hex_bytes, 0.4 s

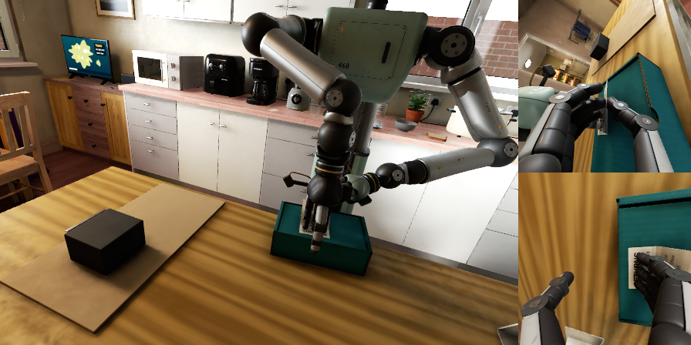R 169 387 504, -5 98 -19, 21 20 96, 93, tips 0 -57 145, 23 55 147, 0 54 146, -23 54 146. L 203 372 631, -90 27 -33, 9 88 47, 0, tips 0 10 145, 23 -12 147, 0 -4 144, -23 -11 146. Base. Camera 1313, 4 43 90, 100 -9 0

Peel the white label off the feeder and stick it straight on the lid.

7FE7FD80880C7F480040E8008008008008008008008008008008008007FC800803800800800FFF80083A8148007987FF8006F685F8007987FF800800800
